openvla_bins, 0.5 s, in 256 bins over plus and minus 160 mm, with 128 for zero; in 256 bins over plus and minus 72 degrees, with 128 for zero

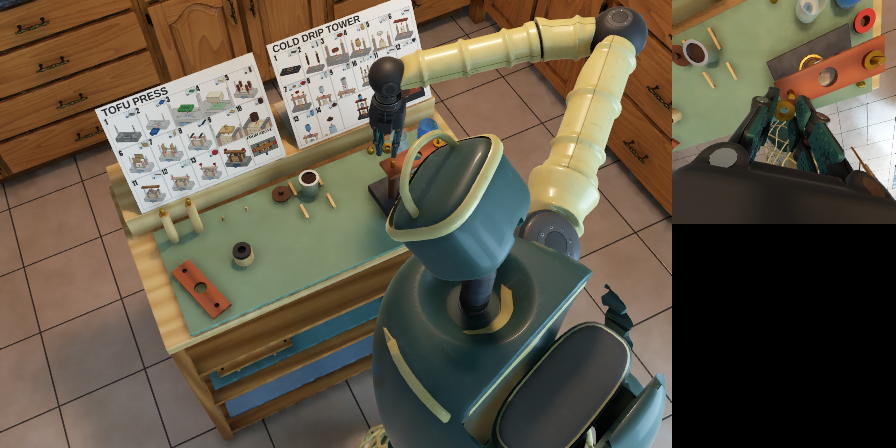R 127 -196 1760, 6 56 83, 98 13 -16, 23. Base. Camera 1627, -6 -55 -83

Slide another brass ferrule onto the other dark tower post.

139 127 135 128 128 128 36 128 128 128
